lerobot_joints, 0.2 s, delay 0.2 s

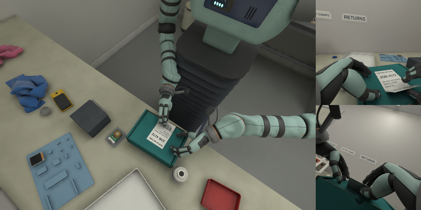R joints -8 8 -38 100 66 20 -58, 399 -11 95, 71 46 -53, 62 -5 79, 9, tips 13 28 104, 17 50 106, 4 50 105. L joints 28 45 -62 106 -7 -32 133, 437 62 85, 18 -75 -64, -98 -12 -14, 43, tips 13 -12 104, 18 -67 105, 3 -68 105. Torso joints 344. Base. Camera 611 58 638, -42 -22 -88, -55 83 6
{"right_j1.pos": -7.9, "right_j2.pos": 8.2, "right_j3.pos": -37.8, "right_j4.pos": 99.8, "right_j5.pos": 66.5, "right_j6.pos": 20.4, "right_j7.pos": -57.5, "right_grip.pos": 11, "right_thumb_x.pos": 12.5, "right_thumb_y.pos": 27.9, "right_thumb_z.pos": 104.4, "right_index_x.pos": 17.4, "right_index_y.pos": 49.6, "right_index_z.pos": 105.9, "right_middle_x.pos": 3.9, "right_middle_y.pos": 49.9, "right_middle_z.pos": 105.3, "left_j1.pos": 27.6, "left_j2.pos": 45.2, "left_j3.pos": -62.4, "left_j4.pos": 106.1, "left_j5.pos": -7.3, "left_j6.pos": -32.5, "left_j7.pos": 132.6, "left_grip.pos": 53, "left_thumb_x.pos": 12.5, "left_thumb_y.pos": -11.6, "left_thumb_z.pos": 104.0, "left_index_x.pos": 17.6, "left_index_y.pos": -66.8, "left_index_z.pos": 105.4, "left_middle_x.pos": 3.4, "left_middle_y.pos": -67.7, "left_middle_z.pos": 105.2, "t1.pos": 344.1, "forward.pos": 0.0, "left.pos": 0.0, "turn_left.pos": 0.0}

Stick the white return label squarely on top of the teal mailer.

{"right_j1.pos": -7.9, "right_j2.pos": 8.2, "right_j3.pos": -37.7, "right_j4.pos": 99.8, "right_j5.pos": 66.6, "right_j6.pos": 20.2, "right_j7.pos": -57.6, "right_grip.pos": 0, "right_thumb_x.pos": 12.6, "right_thumb_y.pos": 33.0, "right_thumb_z.pos": 104.3, "right_index_x.pos": 17.4, "right_index_y.pos": 42.6, "right_index_z.pos": 104.9, "right_middle_x.pos": 2.9, "right_middle_y.pos": 42.4, "right_middle_z.pos": 105.3, "left_j1.pos": 28.0, "left_j2.pos": 44.9, "left_j3.pos": -63.1, "left_j4.pos": 105.5, "left_j5.pos": -6.4, "left_j6.pos": -32.3, "left_j7.pos": 132.7, "left_grip.pos": 51, "left_thumb_x.pos": 11.6, "left_thumb_y.pos": -11.5, "left_thumb_z.pos": 103.8, "left_index_x.pos": 17.6, "left_index_y.pos": -67.0, "left_index_z.pos": 105.4, "left_middle_x.pos": 1.3, "left_middle_y.pos": -62.5, "left_middle_z.pos": 105.3, "t1.pos": 343.8, "forward.pos": -0.1, "left.pos": -0.1, "turn_left.pos": 0.0}
